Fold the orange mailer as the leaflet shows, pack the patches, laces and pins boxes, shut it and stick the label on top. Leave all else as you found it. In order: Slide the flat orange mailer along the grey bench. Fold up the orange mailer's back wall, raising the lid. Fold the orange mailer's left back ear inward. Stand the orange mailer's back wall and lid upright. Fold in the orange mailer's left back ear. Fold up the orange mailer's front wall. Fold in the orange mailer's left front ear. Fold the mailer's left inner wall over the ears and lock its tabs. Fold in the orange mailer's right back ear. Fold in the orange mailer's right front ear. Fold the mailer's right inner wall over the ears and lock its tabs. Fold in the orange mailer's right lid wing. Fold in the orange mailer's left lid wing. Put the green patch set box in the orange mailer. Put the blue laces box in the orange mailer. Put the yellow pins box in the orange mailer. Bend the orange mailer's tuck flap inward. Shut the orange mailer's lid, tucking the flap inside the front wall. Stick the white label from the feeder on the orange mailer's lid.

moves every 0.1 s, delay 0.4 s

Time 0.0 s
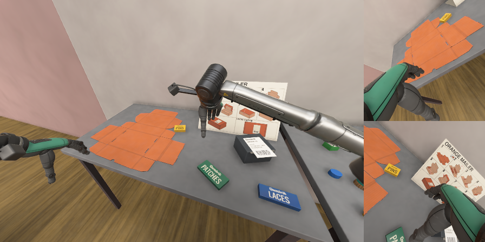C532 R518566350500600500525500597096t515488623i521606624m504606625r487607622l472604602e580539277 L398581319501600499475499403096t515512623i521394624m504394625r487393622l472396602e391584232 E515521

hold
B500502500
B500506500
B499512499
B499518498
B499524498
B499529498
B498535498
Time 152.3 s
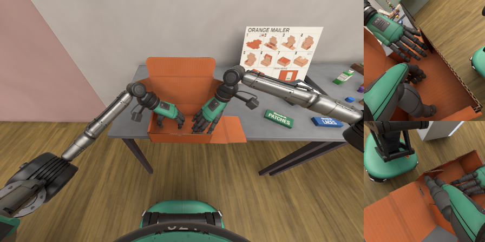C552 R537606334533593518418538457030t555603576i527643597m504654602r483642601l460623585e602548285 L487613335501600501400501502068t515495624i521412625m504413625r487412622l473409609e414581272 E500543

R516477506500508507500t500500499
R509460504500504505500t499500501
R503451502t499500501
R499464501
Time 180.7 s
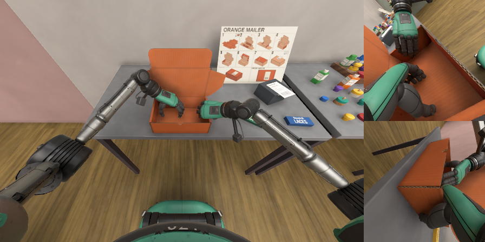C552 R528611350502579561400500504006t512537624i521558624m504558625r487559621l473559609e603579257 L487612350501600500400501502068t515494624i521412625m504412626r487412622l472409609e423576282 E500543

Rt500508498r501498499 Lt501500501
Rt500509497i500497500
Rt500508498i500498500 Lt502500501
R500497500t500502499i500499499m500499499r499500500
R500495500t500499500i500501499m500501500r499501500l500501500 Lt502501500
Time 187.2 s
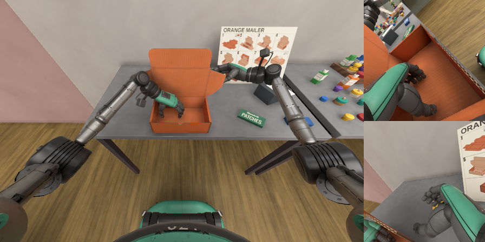C551 R538580380411545491486492599057t515511624i521583625m504583625r487583621l472586609e588574279 L487612350501600501400501501068t516495625i521412625m504411625r487412622l473410609e423576281 E500543

R461495493t503504501i500495500m500495500r500495500l500495500 Lt496497500
R461497503498500500500i500495500m500495500l500495500
R472499507498501500500t503504500i500495500m500495500r500495500l500495500
R485500506499502500500t503499500i500495500m500495500r500495500l500495500 Lm500501502
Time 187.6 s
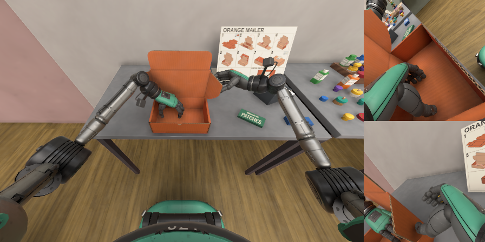C551 R533579366411545492486491599054t512514624i521583625m504583625r487583621l472586609e594581266 L487613350501600501400501501069t515496625i521412625m504412625r487412622l473409609e422577282 E500543

Ri500495500m500495500r500495500l500495500 Lt495496499
R498501502i500495500m500495500r500495500l500495500
Ri500495500m500495500r500495500l500495500
Ri500495500m500495500r500495500l500495500 Lt498497500
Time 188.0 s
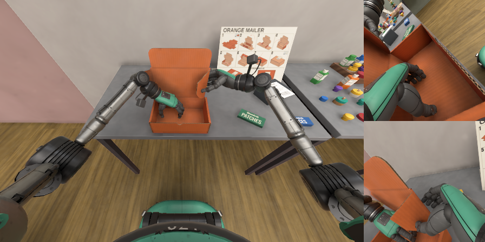C551 R521578365411544490486494599046t513516624i521577625m504577625r487578622l473580609e592581268 L487613350501600501400501501069t515495625i521412625m504412625r487412622l473410609e422576282 E500543

Ri500495500m500495500r500495500l500495500 Lt499498500
R499501502499501500500i500495500m500495500r500495500l500495500 Lt500498500
R498501502499502500500i500495500m500495500r500495500l500495500
R497501502499503500500i500495500m500495500r500495500l500495500 Lt501499501m499500501
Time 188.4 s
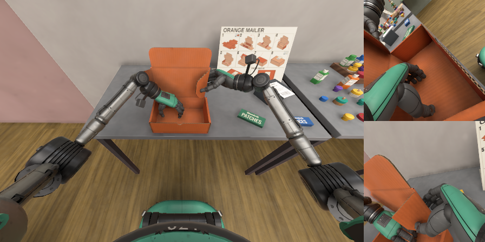C551 R520578366411544491487494599041t513514624i521570625m504570625r487570622l473572609e592582268 L487613350502600501400502501067t512494624i521412625m504412626r487412622l473410609e422577281 E500543

R496501502499503501500i500495500m500495500r500495500l500495500
R497501502498503500500i500495500m500495500r500495500l500495500 Lt502499501
R496501502498503500500i500495500m500495500r500495500l500495500
R497500503499503500500i500495500m500495500r500495500l500495500 Lt503500500
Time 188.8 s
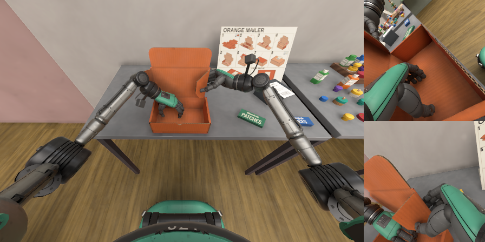C551 R520578366411544493489494599034t513514624i521563625m504563625r487564622l473566609e592582268 L487613350502600501400502501067t512493624i521412625m504412626r487412622l473409609e422577281 E500543

R497501503499503500500i500494500m500495500r500495500l500495500 Lm499500500
R497501502499503500500i500494500m500495500r500495500l500495500 Lt504501500
R497501502499503500500t502509499i500498499m500499499r500494500l500495500
R496501502499503500500t502514499i500498498 Lt505501501
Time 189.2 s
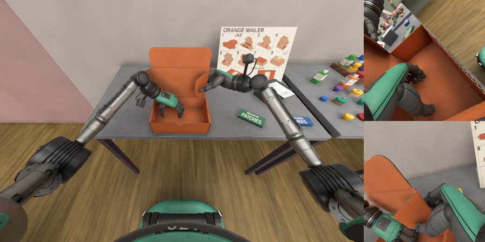C551 R519578366410544495493496600028t513514624i521557626m504557626r487558622l473559609e592582268 L487612350501600501400501501066t512493625i521412625m504412626r487412622l473410609e422576282 E500543

R496501502499503500500t502517499i500497498m500498499r501498499l500497500
R497500501499502500500i500495498m500497499r501496498l500497500 Lt505501500
R499500501t501511498i499493498m500496499l500497500 Lt505501500
Rt501510497i499492498m500495499 Lt506501500m499499501
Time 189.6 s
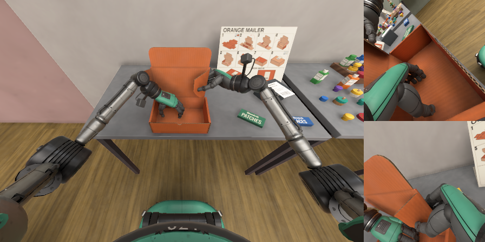C551 R518578367410544498497497600021t514517624i521552625m504553625r487551622l473553609e592582267 L487613350501600501400501501067t513494624i521412625m504412625r487412622l472410609e423576282 E500543

Rt501511497i499493498m500495499r501497498 Lt506501500
Rt501512497i500492497r501496498l501498499 Lt506502500
Rt501514497i500492497m500496499 Lm499499502
Rt501516496i499492497m501495499r500498499
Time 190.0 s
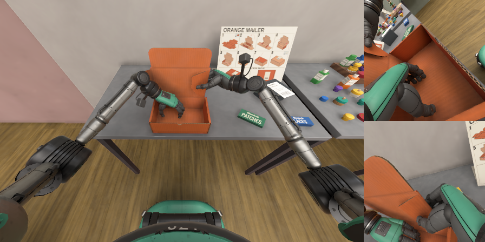C551 R517578367410544500499498600007t515528624i521548624m504550624r488550621l472550610e592582267 L487613350501600501400501502067t514494624i521412625m504412625r487412622l473410609e423576282 E500543

Rt501517495i498491496m501494498r500498499 Lt505502501
Rt501519495
Rt501520494i498490495m500494497r500497499 Lm500499501
Rt501520495i498491496 Lt502500500
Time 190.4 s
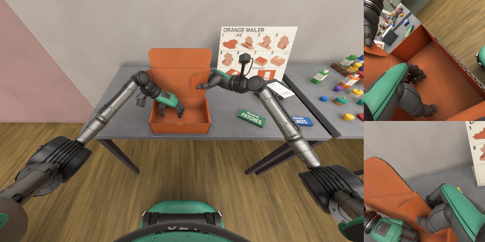C551 R517578367410543500499498600004t514527624i522546624m504547625r488548620l473548609e592582267 L487613350501600501400501502068t516495624i521412625m504412625r487412622l473409609e423576282 E500543

Rt501510498i498496498m500497499r500499499
Rt500500499i499500500m501500500r500501500l500501500 Lt501499500
Rt501499500i501502501m501501500r500501500 Lt500499500
Rt501499500m500502500r500502500l500502500
Rt500499500i501503500m500503500r500503500l500503500 Lt499499500
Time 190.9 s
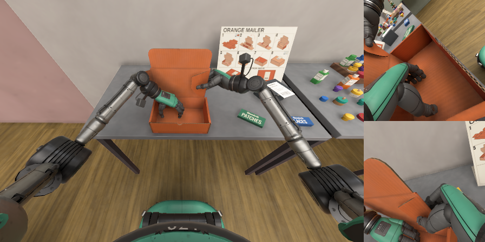C551 R517578367410543500499498600003t514527624i522545624m504547625r487548621l473548609e592582267 L487613350501600501400501501069t518496625i521412625m504412625r487412622l473410609e423576281 E500543

Rt501498499i501506501m500504500r500504500l500504500
Rt501495499i501516500m500510499r500510500l499510500 Lt499498500
Rt502490499i502529498m500523501r500515501l499520501 Lt498498500m501499501
Rt502484500i500528500m500524501r500518501l499519501
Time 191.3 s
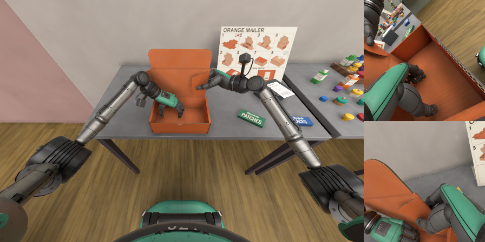C551 R517578367410544500499498600009t514524624i520547625m505549625r487550620l473550609e592582267 L487613351501600501400501501069t517496624i521412625m504412625r487412622l473410609e423576282 E500543

Rt502483499i500519500m500516500r500519501l500518500
Rt501487500m500510500r500514500l501513499 Lt497498500
Rt502493500i499502500m499505500r500508500l501509499
Rt502498500
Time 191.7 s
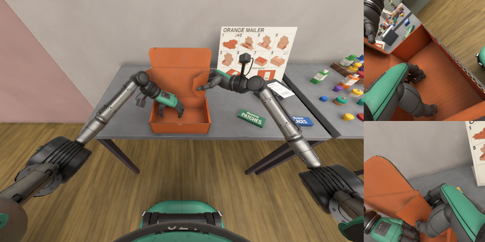C551 R517578367410544500499498600029t514517624i522561625m505561625r487560621l472562609e592582267 L487613351501600501400501501069t517495624i521412625m504411625r487412622l473409609e423576281 E500543

Rt502501500 Lt496498500
Rt501503500r500501500 Lm501500501
Rt500505501 Lt496497500
R506499499t500506501 Lt495497500
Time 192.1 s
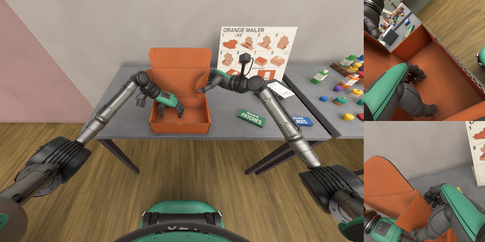C551 R517578367410544500499498600067t516498623i521580625m504580626r487580622l473582609e592582267 L487613351501600501400501500069t517495624i521412625m504411625r487412622l473409609e423576281 E500543

R516496497t499506501
R524493495t499505500
R527492494t499504500 Lt494497500m501501501
R531490494 L499505497
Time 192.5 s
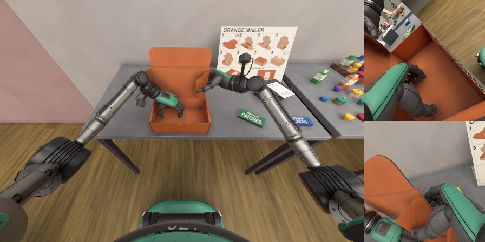C551 R517578367410544500499498600064t516501624i521580625m504580626r487581622l473583609e592582267 L487613351501600501400501500069t517495624i521412625m504411625r487412622l473409609e423577281 E500543

R537487496t500498500i500503500m500503499r500503500l500502500 L498495493
R540485497500499499500t500492500i500508500m500508499r500508500l500507500 L497479489500501500500
R536486494502497498500t500494500m500507500 L495459487502501500500t502501500
R522491488505494496500t500498500 L492450486503500500500t504502500m499500499
